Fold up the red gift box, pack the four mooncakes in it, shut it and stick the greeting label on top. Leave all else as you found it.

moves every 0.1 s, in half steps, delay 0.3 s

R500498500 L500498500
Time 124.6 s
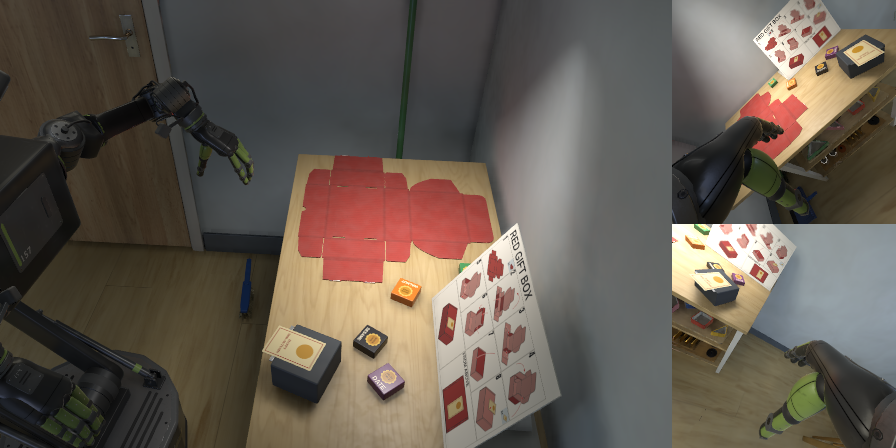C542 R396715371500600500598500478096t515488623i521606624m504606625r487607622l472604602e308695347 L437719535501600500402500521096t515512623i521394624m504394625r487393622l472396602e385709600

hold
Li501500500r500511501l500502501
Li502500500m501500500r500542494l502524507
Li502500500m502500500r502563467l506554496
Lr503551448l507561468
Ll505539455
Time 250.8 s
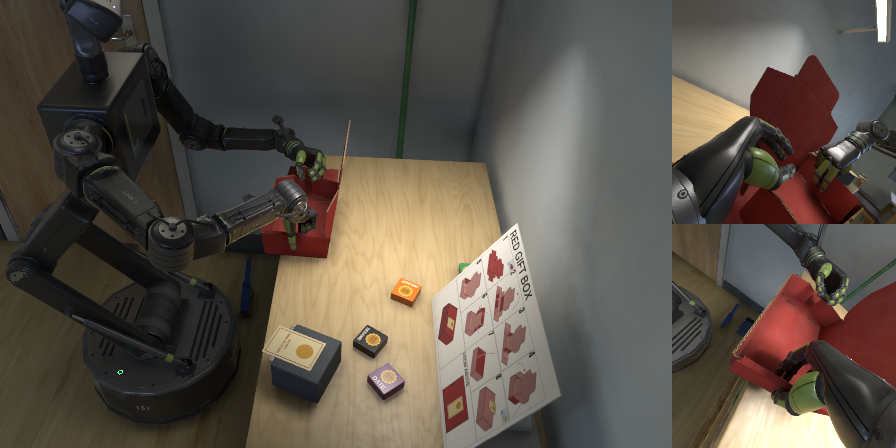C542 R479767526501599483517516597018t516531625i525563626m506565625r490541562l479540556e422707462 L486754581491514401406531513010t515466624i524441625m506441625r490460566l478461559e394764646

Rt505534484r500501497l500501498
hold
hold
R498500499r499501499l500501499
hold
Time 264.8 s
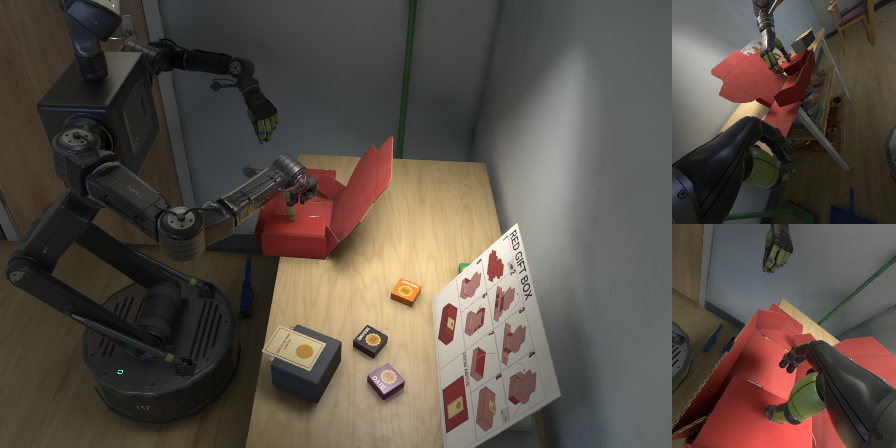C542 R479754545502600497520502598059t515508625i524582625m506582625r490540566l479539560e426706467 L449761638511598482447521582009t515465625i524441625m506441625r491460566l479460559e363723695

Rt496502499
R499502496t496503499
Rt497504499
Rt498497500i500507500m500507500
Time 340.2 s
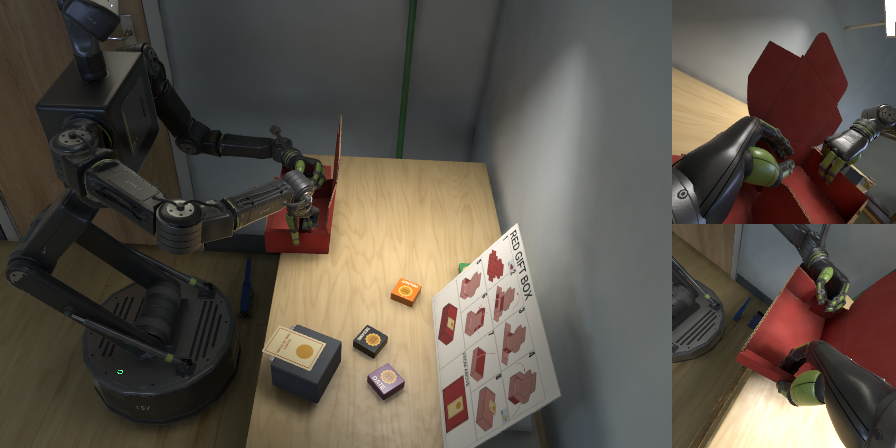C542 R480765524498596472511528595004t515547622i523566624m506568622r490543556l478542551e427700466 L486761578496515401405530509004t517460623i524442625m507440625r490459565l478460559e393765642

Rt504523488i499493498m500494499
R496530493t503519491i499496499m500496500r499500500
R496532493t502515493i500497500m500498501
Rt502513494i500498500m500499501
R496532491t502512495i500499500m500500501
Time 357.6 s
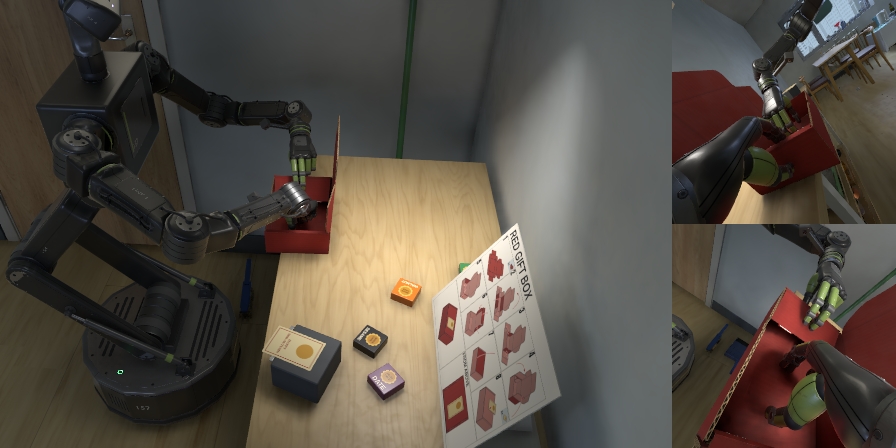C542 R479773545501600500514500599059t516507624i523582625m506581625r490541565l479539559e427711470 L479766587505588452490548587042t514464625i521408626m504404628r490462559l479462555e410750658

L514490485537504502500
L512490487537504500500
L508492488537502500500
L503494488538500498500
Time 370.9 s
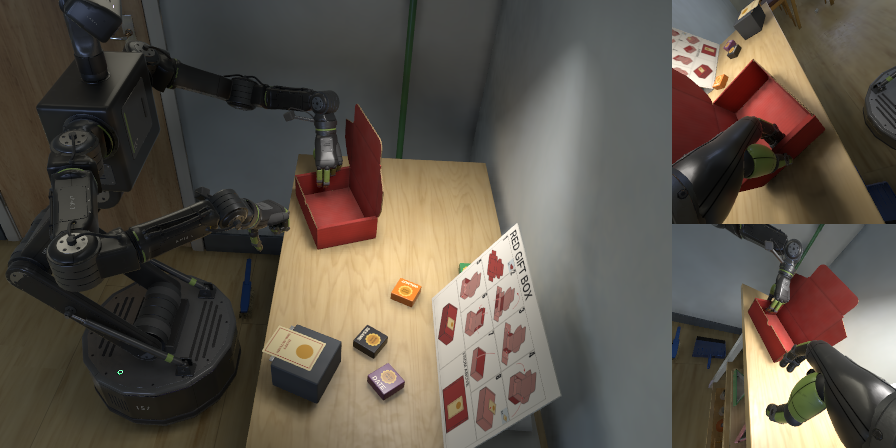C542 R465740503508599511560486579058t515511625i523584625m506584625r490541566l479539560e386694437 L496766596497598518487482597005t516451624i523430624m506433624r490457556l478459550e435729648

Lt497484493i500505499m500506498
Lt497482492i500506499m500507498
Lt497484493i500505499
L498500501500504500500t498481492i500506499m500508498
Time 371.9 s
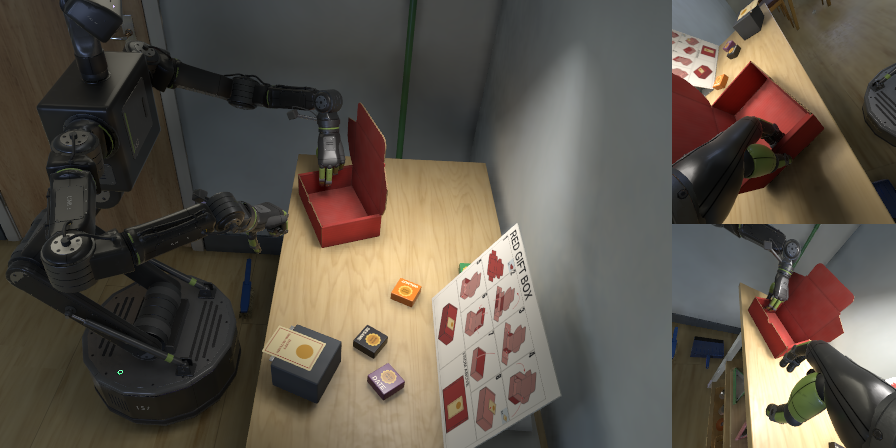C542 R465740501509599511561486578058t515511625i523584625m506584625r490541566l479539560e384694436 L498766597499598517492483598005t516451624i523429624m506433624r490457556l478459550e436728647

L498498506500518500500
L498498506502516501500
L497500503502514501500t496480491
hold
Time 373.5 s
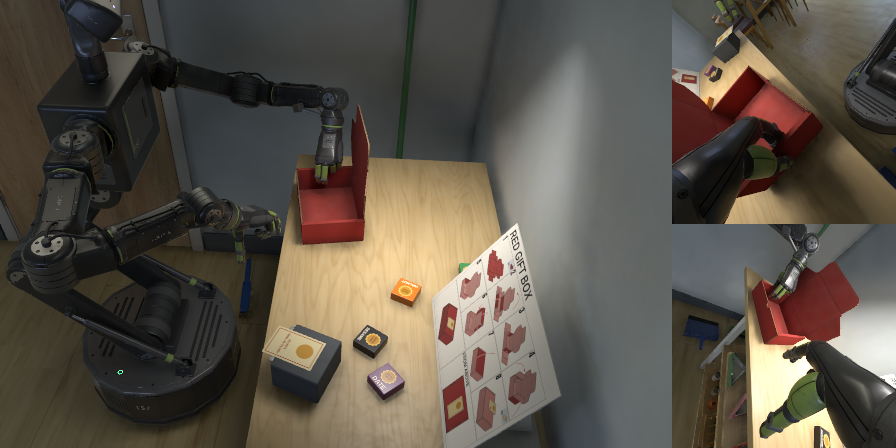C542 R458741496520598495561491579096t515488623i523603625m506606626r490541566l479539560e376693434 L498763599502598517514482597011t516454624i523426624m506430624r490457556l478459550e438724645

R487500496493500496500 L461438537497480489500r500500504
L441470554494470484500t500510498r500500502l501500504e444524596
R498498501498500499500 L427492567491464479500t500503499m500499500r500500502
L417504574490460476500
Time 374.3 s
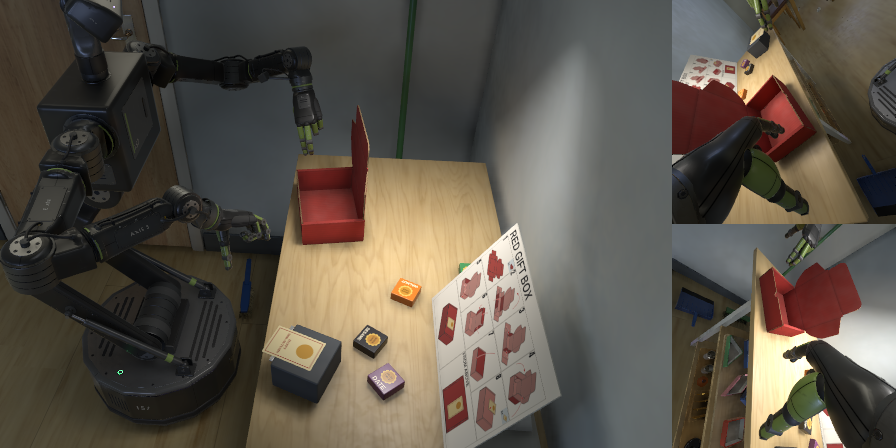C542 R453742493529594482561496579096t515488623i523604625m506607625r490541566l479539560e368693434 L482742614515598514483488598096t515512623i524394624m507394625r490459565l479461559e422725672

L446502545496474486500
L466500526498484493500
L485500508499494498500
hold
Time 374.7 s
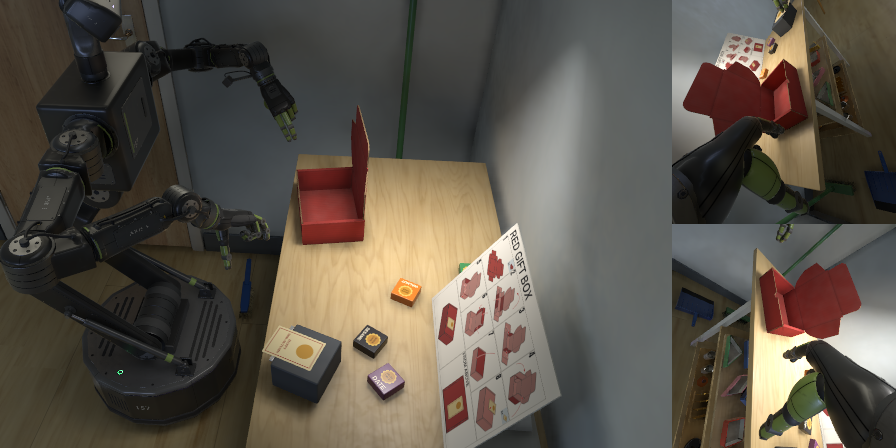C542 R452742493529594482561496579096t515488623i523604625m506607625r490541566l479539560e368693434 L465743628528595515454500589096t515512623i524394624m507394625r490460566l479461560e392719693

L501500502
hold
hold
hold
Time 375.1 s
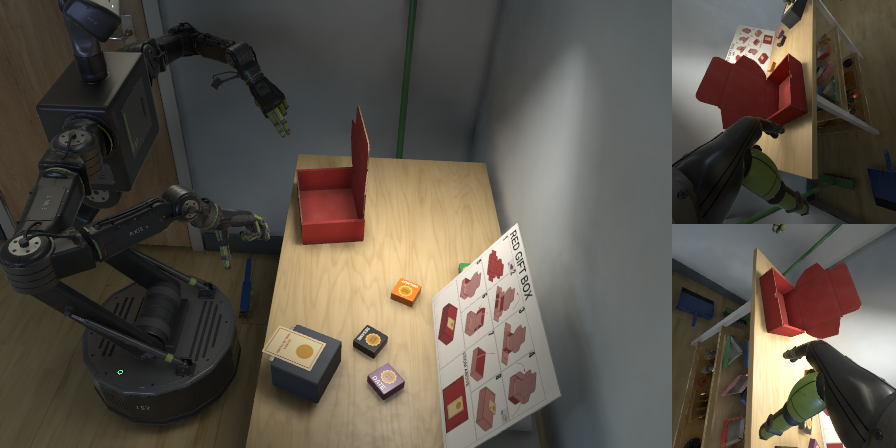C542 R452742493529594482561496579096t515488623i523604625m506607625r490541566l479539560e368693434 L461743631531594515448503585096t515512623i524394624m507394625r490460566l479461560e383711698

hold
R499500498 L498498501
hold
hold
L498500499
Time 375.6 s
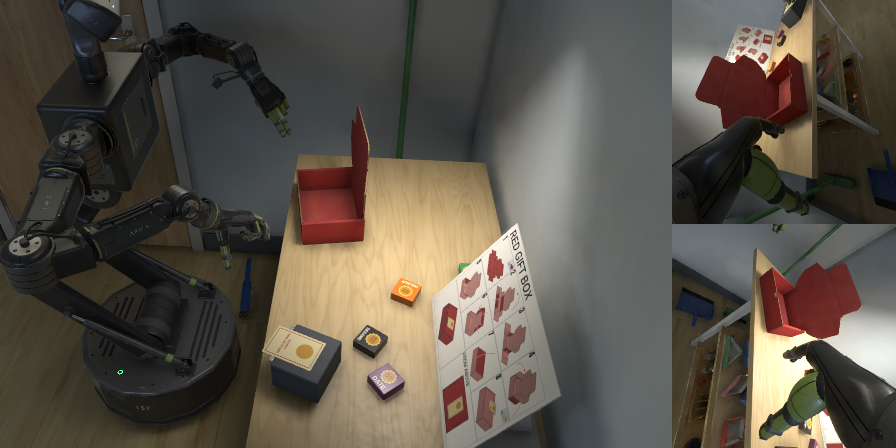C542 R452742493529594482561496579096t515488623i523604625m506607625r490541566l479539560e368693434 L461743632531594515448503585096t515512623i524394624m507394625r490460566l479461560e383711698

R500498500
hold
B505497507
B516492521
B529486538
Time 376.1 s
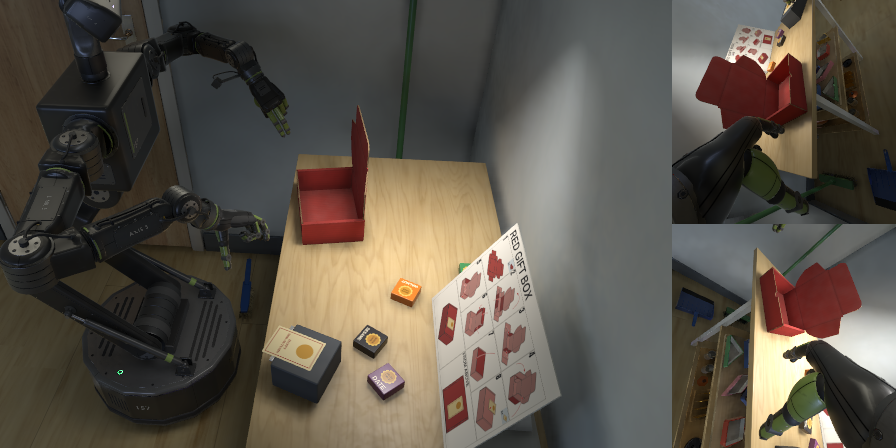C542 R452742492529594482561496579096t515488623i523604625m506607625r490541566l479539560e368693434 L460743632531594515448503585096t515512623i524394624m507394625r490460566l479461560e383710698

B540481552
B547477562
B549476565
B548477563
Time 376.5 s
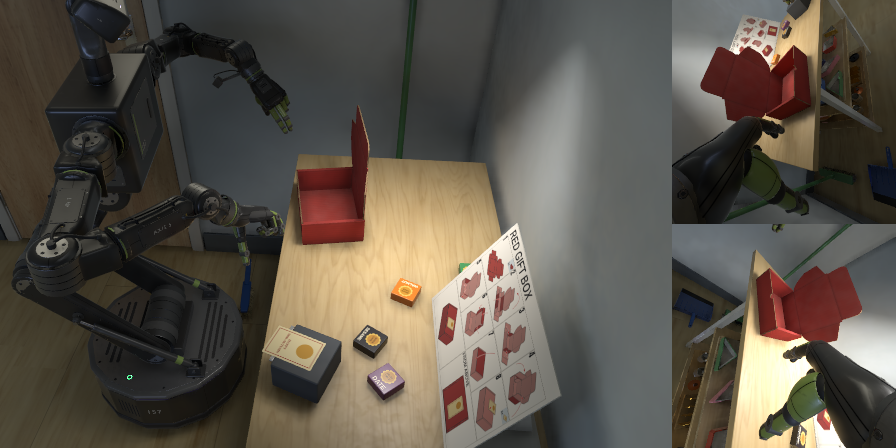C542 R466741496531594484554496584096t515488623i523604625m506607625r490541566l479539560e382693431 L462743636529594518441503581096t515512623i524394624m507394625r490460566l479461560e382710696

B542480556
B533484545
B521490529
B509496512
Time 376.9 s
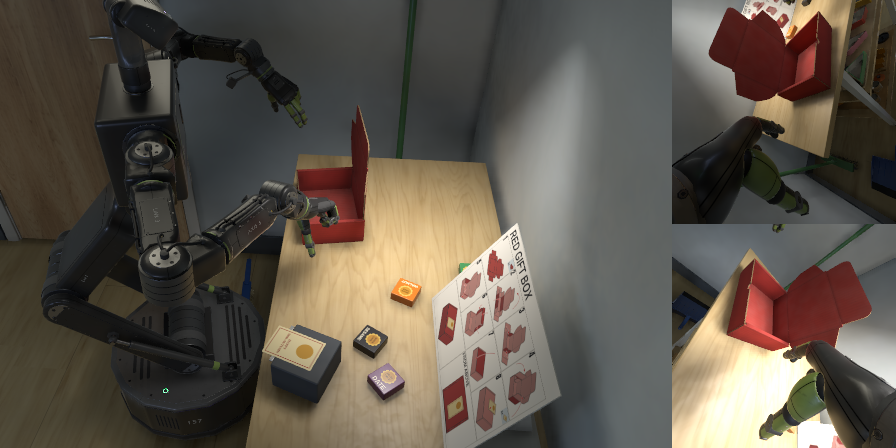C542 R500742507533594491537496593096t515488623i523604625m506607625r490541566l479539560e429693428 L470743644525594523427503568096t515512623i524394624m507394625r490460566l479461560e377710688

hold
hold
hold
hold
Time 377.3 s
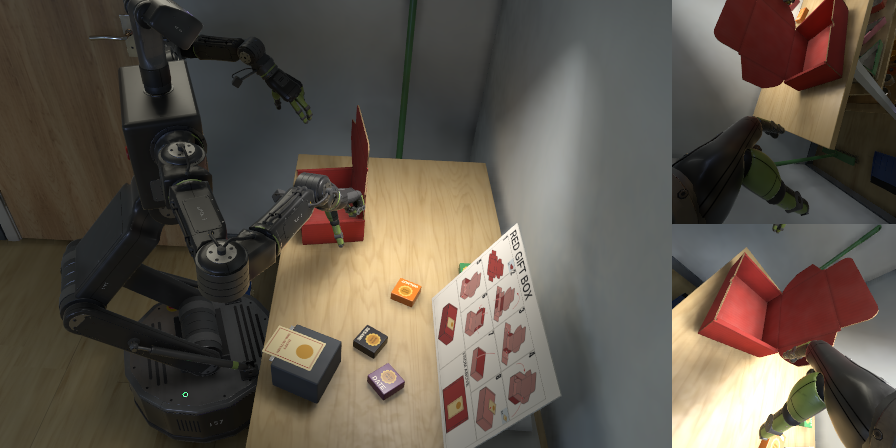C542 R512742514533594493530497595096t515488623i523604625m506607625r490541566l479539560e452693430 L472743648523594525422503563096t515512623i524394624m507394625r490460566l479461560e375709685

hold
hold
hold
hold
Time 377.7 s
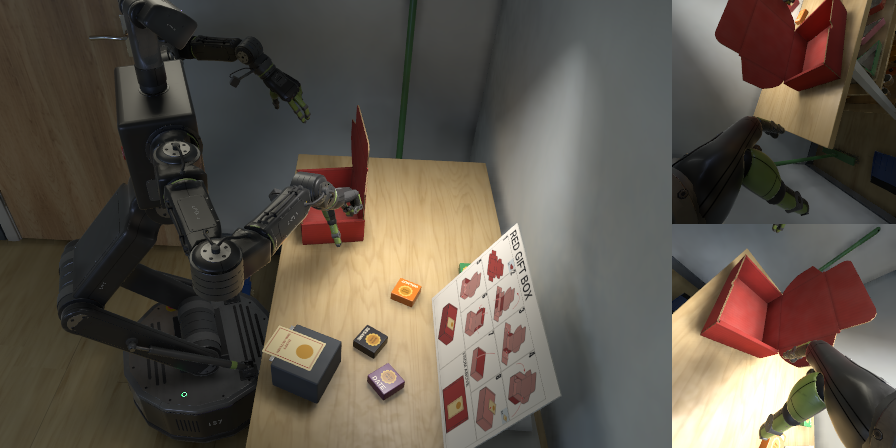C542 R511742514533594493530496595096t515488623i523604625m506607625r490541566l479539560e451693430 L471743648523594525422503563096t515512623i524394624m507394625r490460566l479461560e376710685

hold
hold
hold
hold
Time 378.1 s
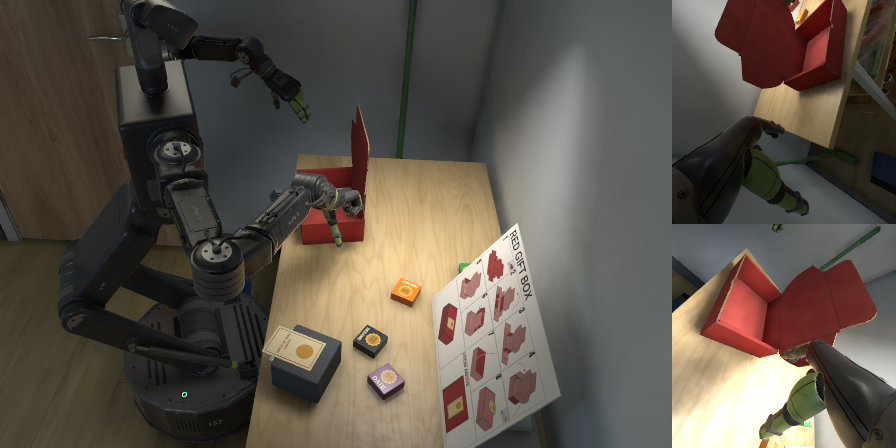C542 R511742514534594493530496595096t515488623i523604625m506607625r490541566l479539560e451693430 L471743648523594525422503563096t515512623i524394624m507394625r490460566l479461560e376710685

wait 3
R498504462502512501500
R496510424503526503500
R495514399505536504500
R501516394507540504500
R530514421507542504500
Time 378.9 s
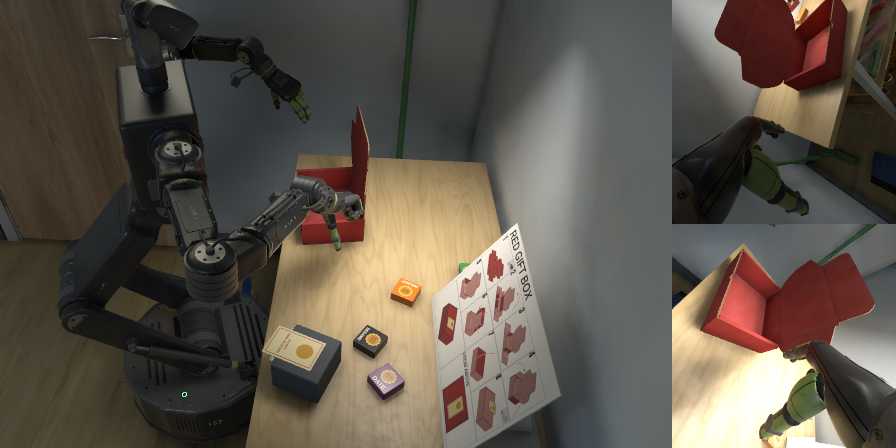C542 R511743509532594491536496593096t515488623i523604625m506607625r490541566l479539560e448692429 L471743648523594525422503563096t515512623i524394624m507394625r490460566l479461560e376710685

R565512460507544506500
R598512498507542506500
R618510525505542504500
R625510535505544504500
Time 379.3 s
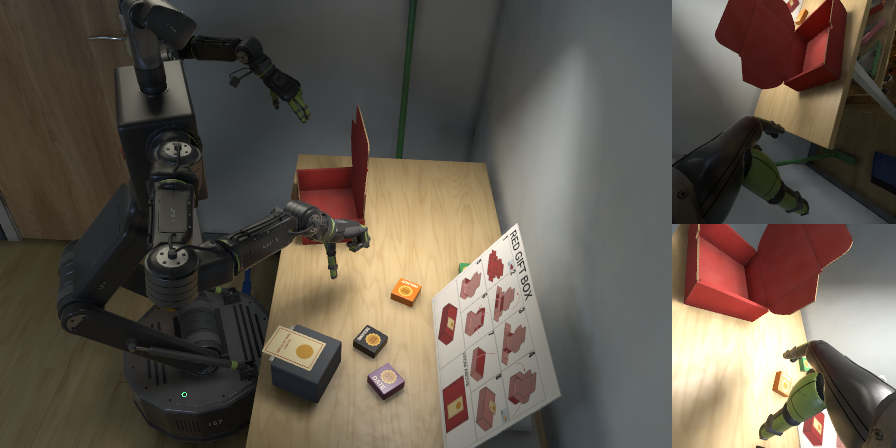C542 R514746490526596488563492577096t515487623i523604625m506607625r490541566l479539560e433690425 L470743648524594525422503563096t515512623i524394624m507394625r490460566l479461560e376710685

R627508538507544504500e622514561
R627506538507542504500e613508571
R625506535506542502500
R625508535506544502500
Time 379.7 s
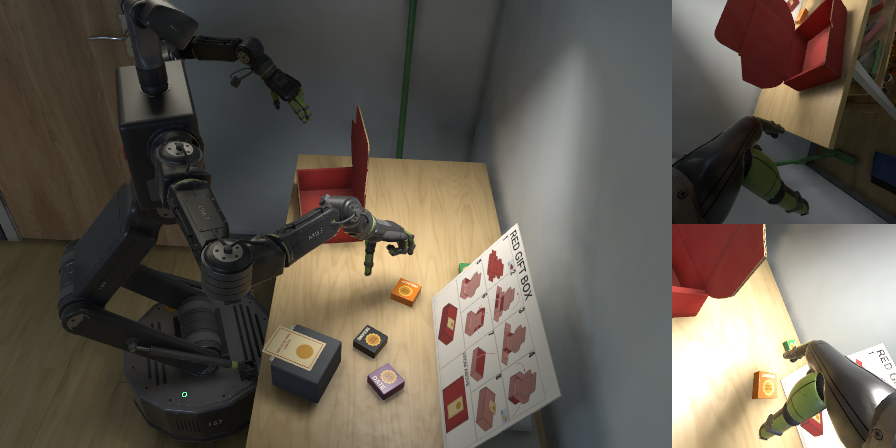C542 R539749493517598486585493553096t515487623i523604625m506607625r490541566l479539560e455694432 L471743648523594525422503563096t515512623i524394624m507394625r490460566l479461560e376710685

R623508536505544504500
R613508534505540504500
R603506531504536501500
R586504526504530501500e554504611
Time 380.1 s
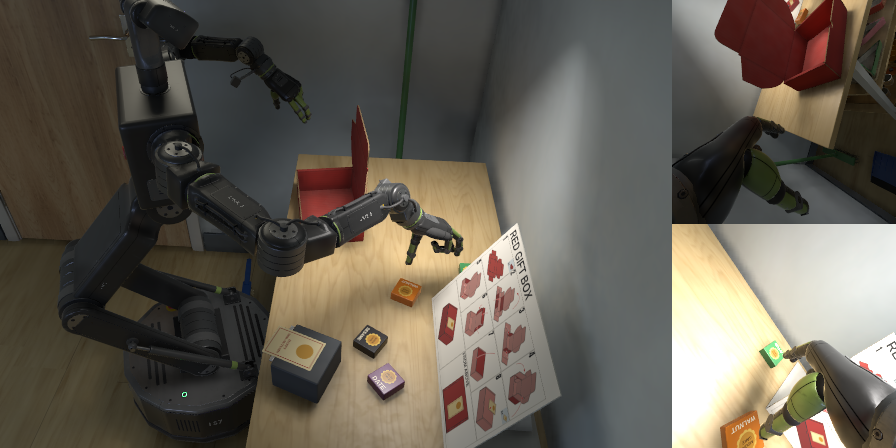C542 R570751500508599487598495518096t515487623i523604625m506607625r490541566l479539560e483697455 L471743648523594525422503563096t515512623i524394624m507394625r490460566l479461560e376710685

R567502521504524501500e538502600
R542500514501514498500e526502572
hold
R501496502501500498500
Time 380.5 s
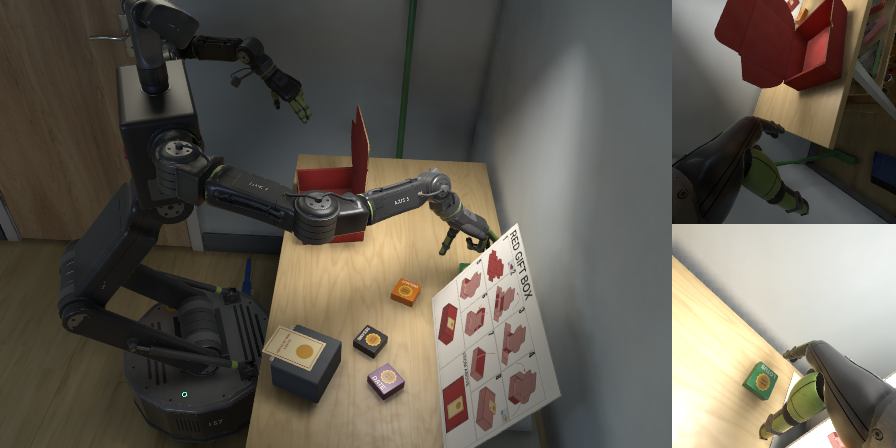C542 R588753505503599489600497497096t515487623i523604625m506607625r490541566l479539560e493699473 L471743648523594525422503563096t515512623i524394624m507394625r490460566l479461560e375710685

hold
hold
hold
R498520499t500510502i500496501m500493500
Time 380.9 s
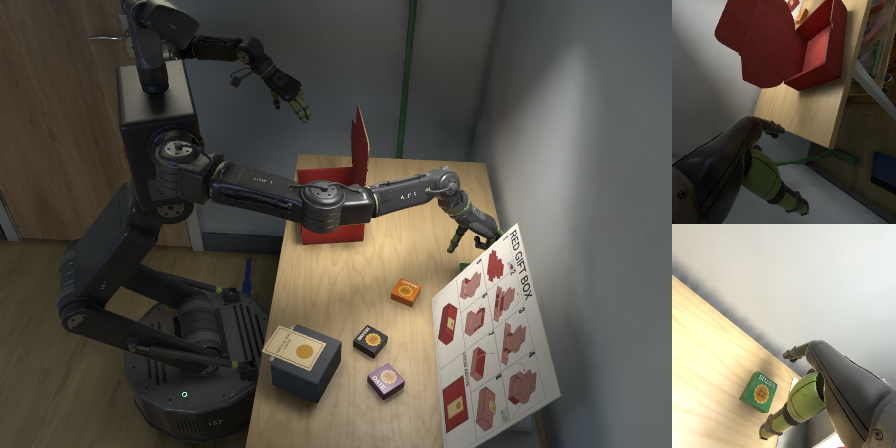C542 R591753506503599490600497492096t515487623i523604625m506607625r490541566l479539560e496699482 L471743648523594525422503563096t515512623i524394624m507394625r490460566l479461560e375710685

R499542496m500488500
R499556496t500508501m500490500
R499556496t500503500
R497550497
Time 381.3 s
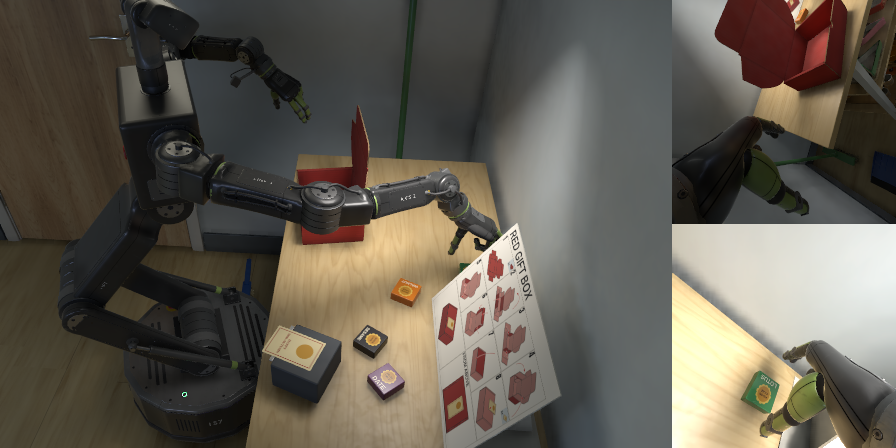C542 R591756506503599489600497493093t515493624i523600626m506603625r490541566l479539560e496700482 L471743648523594525422503563096t515512623i524394624m507394625r490460566l479461560e375710685

R498540499t500501500
R498526499t500503501i501506499m500498500
R498516499t500511501i500502500m500494500r500500498l500501498
R498506499t500500499i501502499m501500500r500500501l500501500
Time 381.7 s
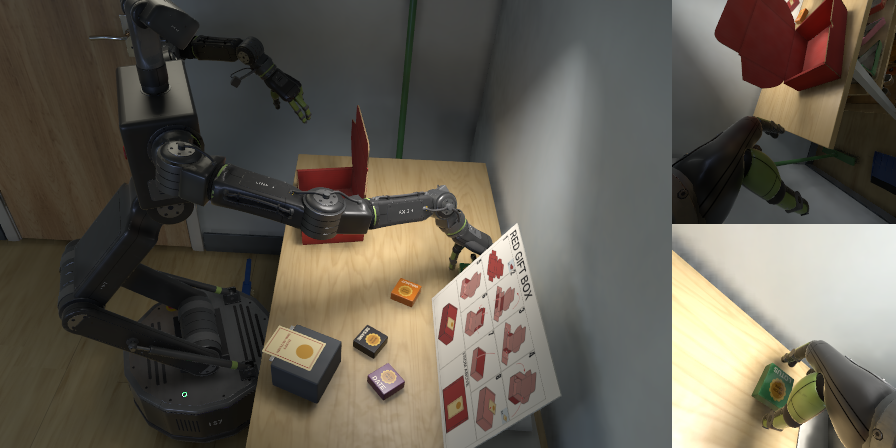C542 R592768506503599490600497493082t515498625i523596627m506595625r490541566l479539560e496706485 L471743648523594525422503563096t515512623i524394624m507394625r490460566l479461560e375710685

Rt500497499i500500499m500502500
Ri500502499l500500501
hold
hold
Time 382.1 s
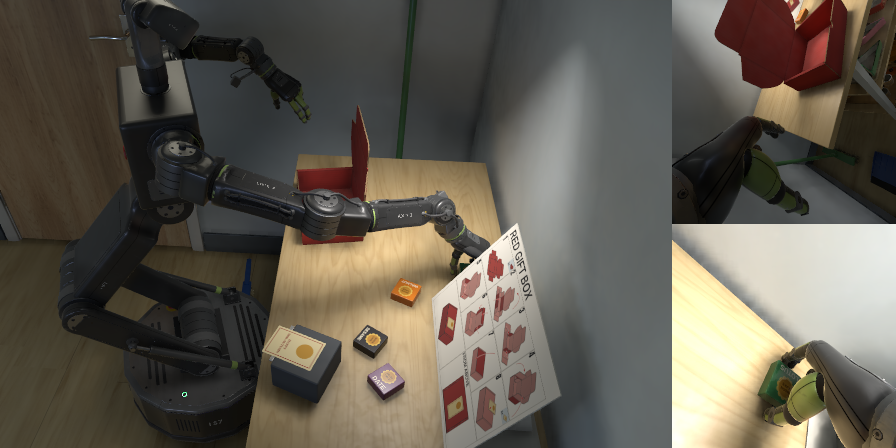C542 R592771506503599489600496493076t515503625i523596627m506593625r490540565l478540559e496709486 L471743648523594525422503563096t515512623i524394624m507394625r490460566l479461560e375710685

Ri501504498
Ri501504498
R497496497t500507501i500505499m500497500r500500499l501500499
Rt501516501i500501500m500492500r500500497l501500498
Rt500499500i500503498m500501500r499500500l500499500
Rt500493499i500502499r500500501
Rl500500501
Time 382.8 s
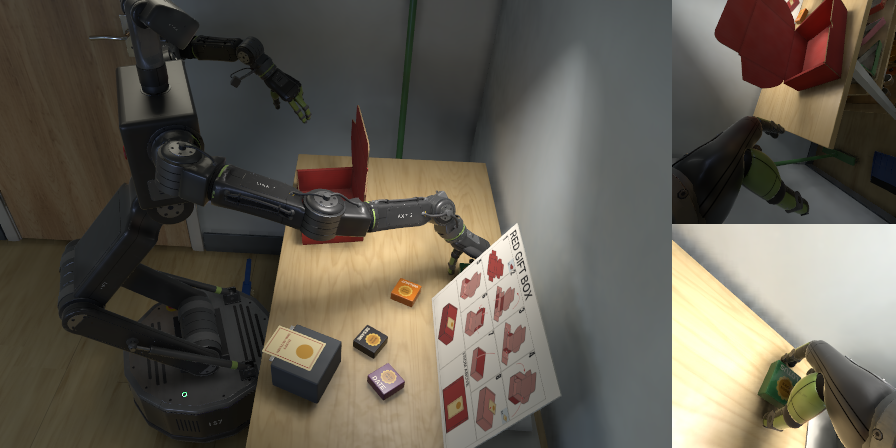C542 R592771505503599489600496493078t515502625i523597627m506593625r490541566l479539559e496709486 L471743648523594525422503563096t515512623i524394624m507394625r490460566l479461560e375710685

Rt500501499m500497500
Ri501504498
Rt500505500i501506498m500495500
Rt500506500i501509498m500495500
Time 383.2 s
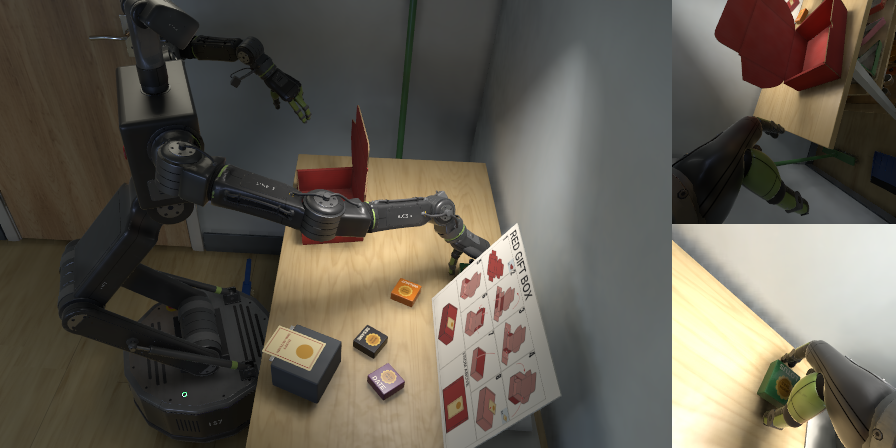C542 R592771505503599489600496493081t515499624i523595627m506595625r490540566l479539559e496709486 L471743648523594525422503563096t515512623i524394624m507394625r490460566l479461560e375710685

Rt500506500m500495500
Rt500505500m500495500
Rt500505500m500495500
Rt500505500i500502499m500495500
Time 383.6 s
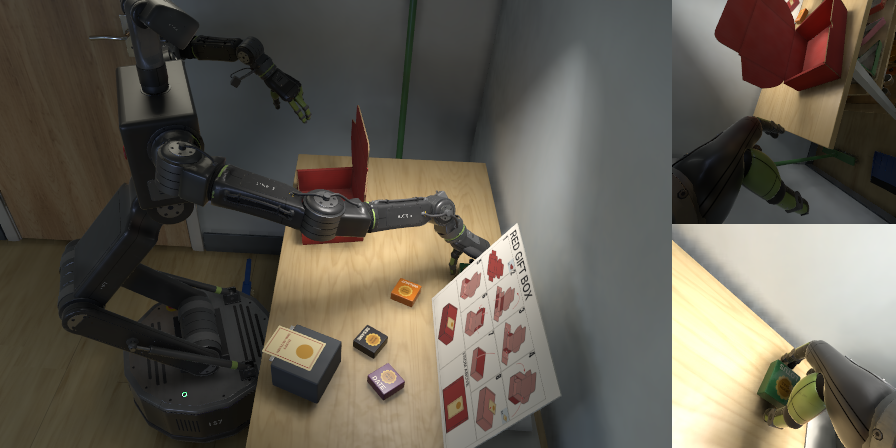C542 R592771505503599489600496493073t515505624i524597627m506589626r490541566l479539559e496709486 L471743648523594525422503563096t515512623i524394624m507394625r490460566l479461560e375710685

Rm500495500
Rt500503500m500498500
Rt500505500i500501500m500497499r500500499
Rt500511499i500498500m500494498r500500497l500500497
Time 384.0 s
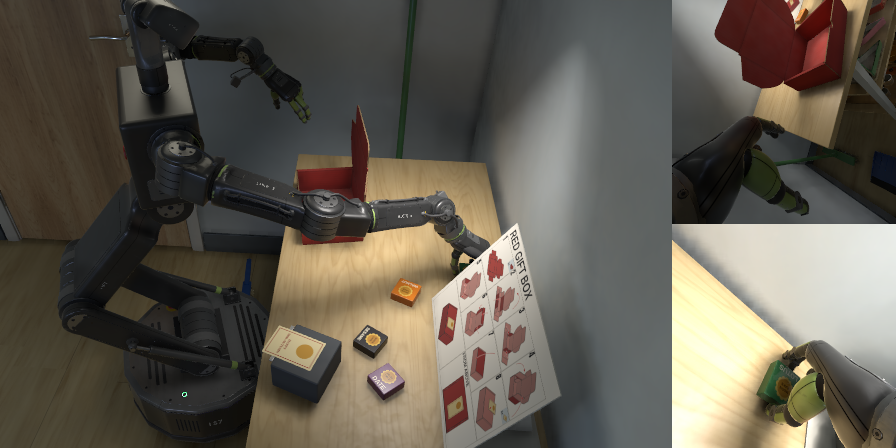C542 R592771505503599489600496493065t515512624i524601626m506583626r490541566l479539559e496709486 L471743648523594525422503563096t515512623i524394624m507394625r490460566l479461560e375710685

Rt501517498i500495501m500491498
R498496499t500515498r500500497l501500497
Rt500515498i500495501m500488498r499500497l501501498
Rm500487498l501501498
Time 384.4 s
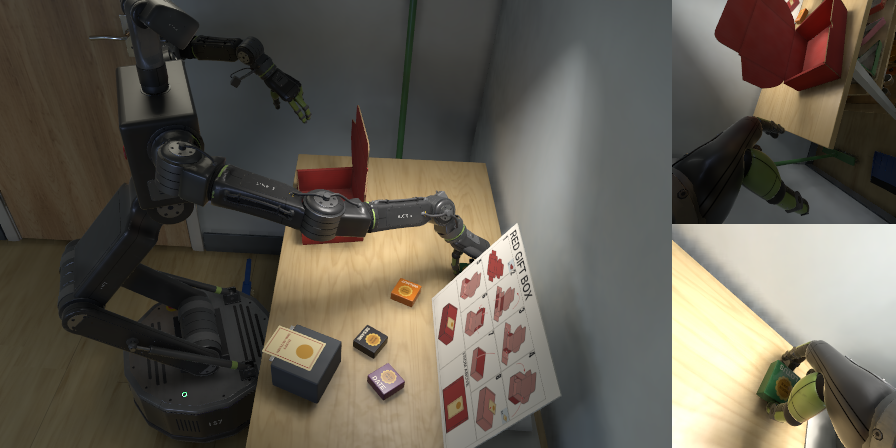C542 R592771505503599489600496493060t516515624i524597627m506583625r491541564l479539557e496709486 L471743648523594525422503563096t515512623i524394624m507394625r490460566l479461560e375710685

Rr500500497l500500498
Rt499514498l500500498
Rr500501497l500500498
hold
Rr500501498l500501498
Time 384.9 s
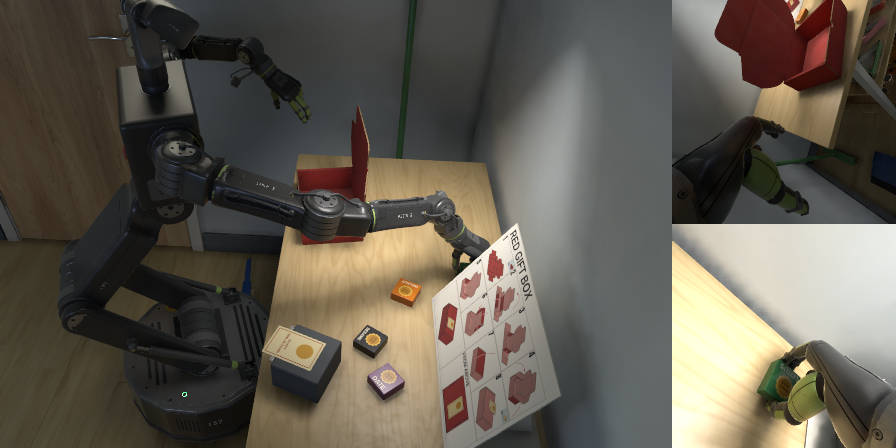C542 R592771505503599489600496493057t516516624i524592628m506583626r490540560l479540554e496708486 L471743648523594525422503563096t515512623i524394624m507394625r490460566l479461560e375710685

R498496499
R498494499r500501498
R498486499
R498472499
R498452499
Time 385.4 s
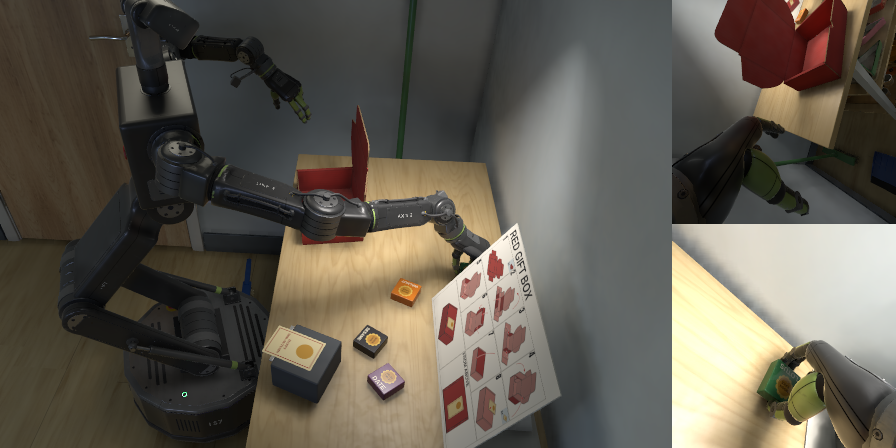C542 R592771505503599489600496493057t516516624i524592628m506583626r490541557l478541552e496708486 L471743648523594525422503563096t515512623i524394624m507394625r490460566l479461560e375710685

R499432498
R498418499e502458486
R500412500e504454493
R500426500
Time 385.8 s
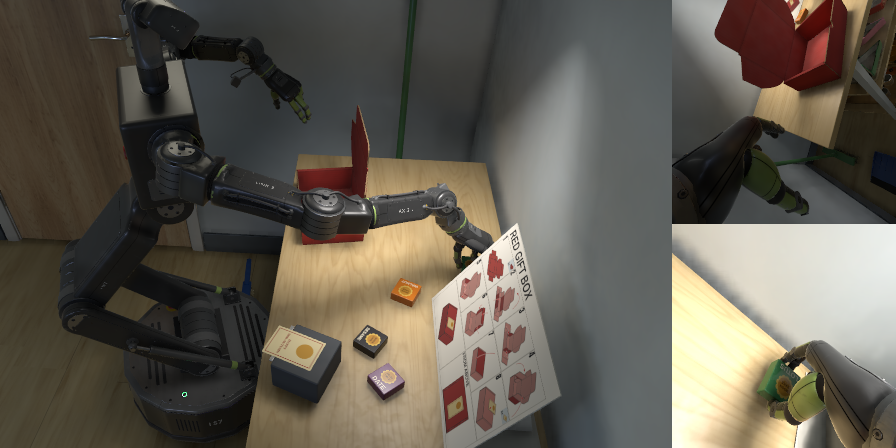C542 R592762505503599489600496493057t516516624i524592628m506583626r490542556l478541551e496704483 L471743648523594525422503563096t515512623i524394624m507394625r490460566l479461560e375710685

R498448499
R499470498
hold
hold
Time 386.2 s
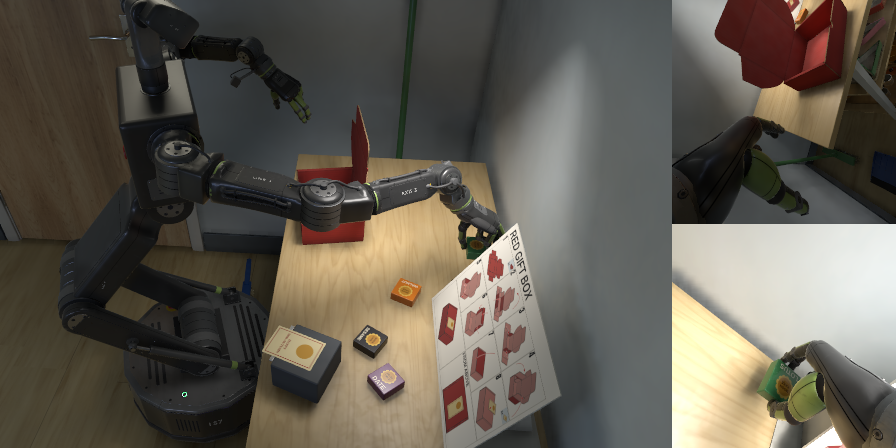C542 R592747506503599490600496493057t516516624i524592628m506583626r490542556l478541551e496697481 L471743648523594525422503563096t515512623i524394624m507394625r490460566l479461560e375710685

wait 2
R465496490497488497500 L492496500
R431496479495474496500 L486496498
R403494467495464496500 L485494494501500498500
R387494464495456496500e426494378 L491496495
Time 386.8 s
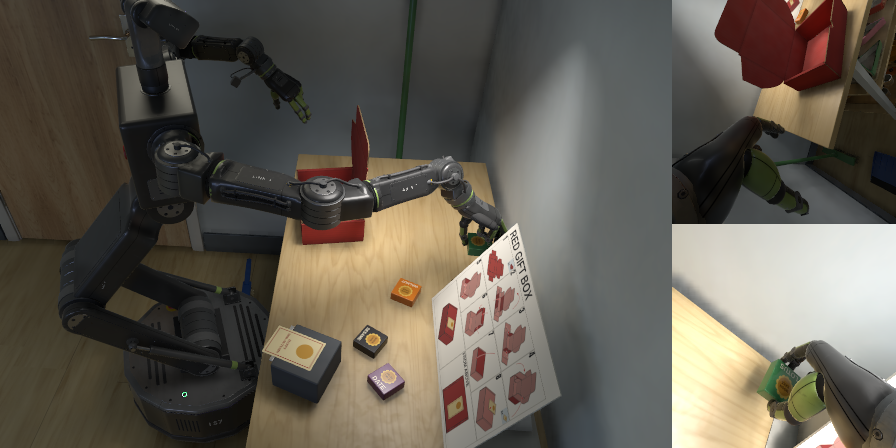C542 R592745505503599490600497493057t516516624i524592628m506583626r490542556l478541551e496696481 L471743648523594525422503563096t515512623i524394624m507394625r490460566l479461560e375710685

R377496464493452496500e416488385
R375498465493452496500
R373498462493450496500
R373498462493450496500t498514498r499501499l500501500
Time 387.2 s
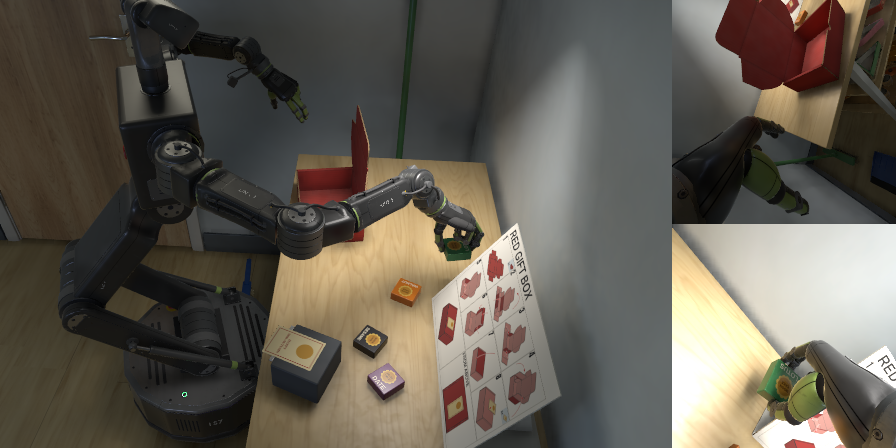C542 R573745500509599486598494518057t516516624i524592628m506584626r490542556l478541551e484695456 L469743647524594525422503563096t515512623i524394624m507394625r490460566l479461560e373705685

R376496469493450496500
R377494478493450496500
R390492509493450496500
R405490548493450496500
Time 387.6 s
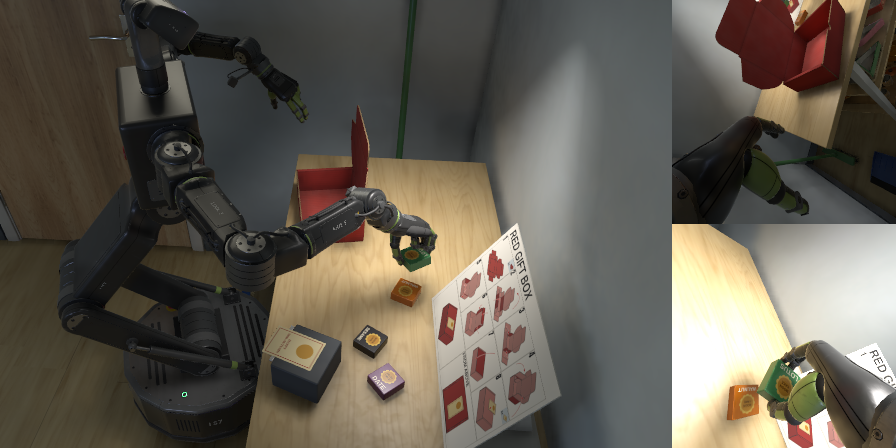C542 R546745492519597485585492553057t516516624i524592628m506584626r490542556l478541551e461694436 L469743648524594525422503563096t515512623i524394624m507394625r490460566l479461560e373706685

R418488579492450498500
R426486594492452498500
R441486585495460496500
R456490560497472497500
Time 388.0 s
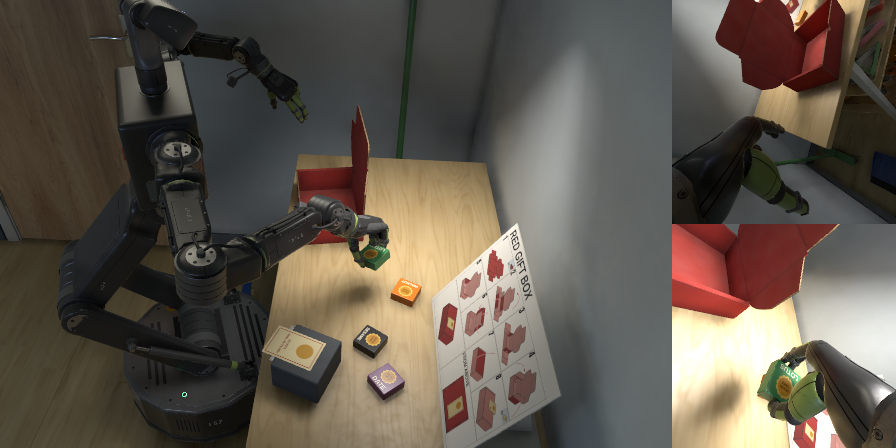C542 R523744495528595488559493580057t515516624i524592628m506584626r490543556l478542551e444692428 L469743648524594525422503563096t515512623i524394624m507394625r490460566l479461560e373706685

R474494534498484499500
hold
R499498502500498500500
hold
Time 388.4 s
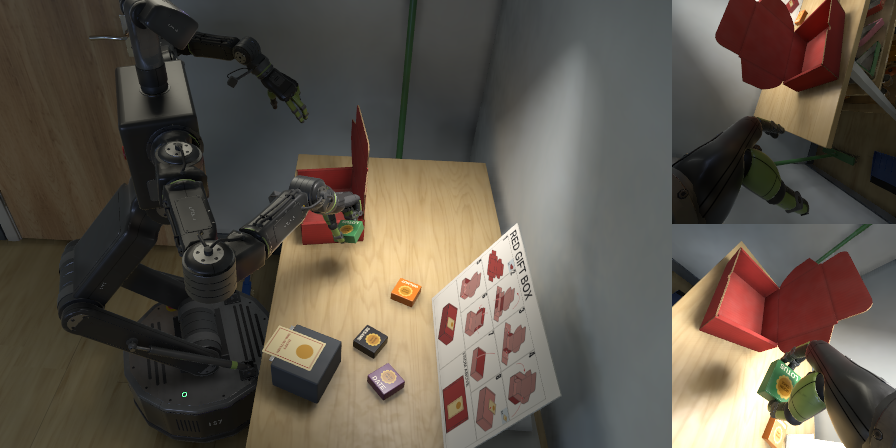C542 R510742512534594492533496594057t515516624i524592628m506584626r490543556l478542551e448693429 L469743648524594525422503563096t515512623i524394624m507394625r490460566l479461560e373706685

hold
B497501496
B488503483
B477506465
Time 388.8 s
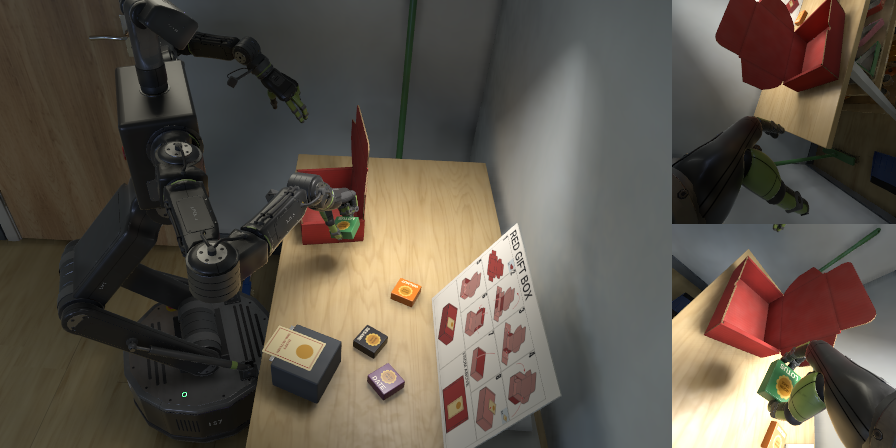C542 R509741514534594492530497595057t515516624i524592628m506584626r490543556l478542551e449693429 L469743648524594525422503563096t515512623i524394624m507394625r490460566l479461560e373706685

B468509451
B466510448
B470509455
B480506470
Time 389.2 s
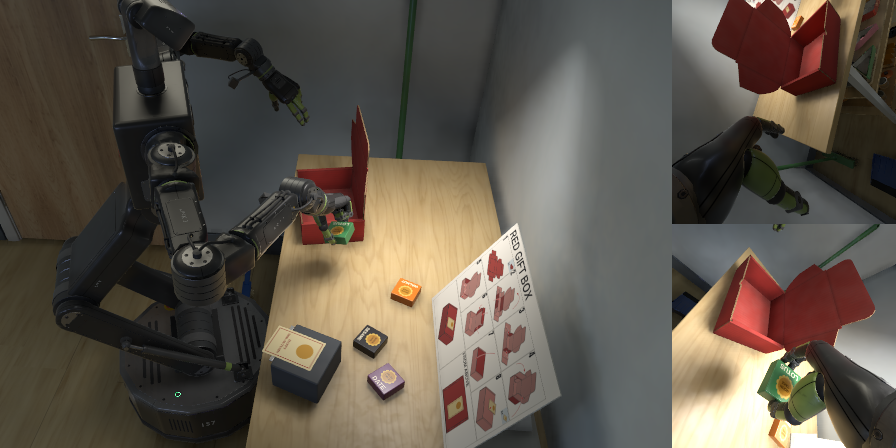C542 R503742508533594491535497593057t515516624i524592628m506584626r490543556l478542551e437693427 L470743643525594524426503567096t515512623i524394624m507394625r490460566l479461560e375705686

hold
hold
hold
hold
